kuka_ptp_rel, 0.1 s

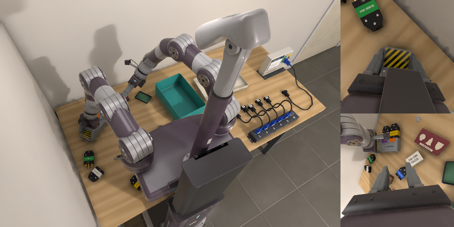R joints -17 37 35 74 -116 -42 -78, 478 82 993, -1 62 -78, 67 -58 -47, 42. L joints 9 71 7 86 135 -38 -23, 413 346 831, -28 40 -87, 82 57 0, 64. Torso joints 808. Base. Camera -315 307 2044, 46 -30 -84, -45 -89 7

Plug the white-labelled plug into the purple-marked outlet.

L: GRIP(53.6)
